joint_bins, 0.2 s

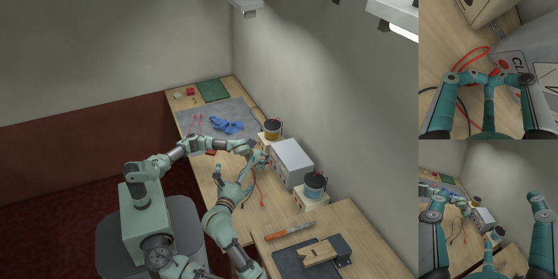R joints 89 42 -23 136 -126 87 -69, 395 -87 484, 61 79 -7, 79 -61 -1, 142, tips 0 -82 147, 71 41 147, -71 41 147. L joints 69 44 -64 92 -157 87 19, 677 286 45, 62 1 -79, 79 1 62, 2, tips 0 7 129, 9 -3 132, -9 -4 132. Torso joints 253. Base. Camera 149 -752 1285, 16 73 -67, 96 -28 -8

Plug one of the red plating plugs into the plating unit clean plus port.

128 128 128 128 128 128 128 255 128 128 128 128 128 128 128 128 128 133 127 121 123 133 123 130 0 128 128 128 128 128 128 128 128 128 128 128 128 128
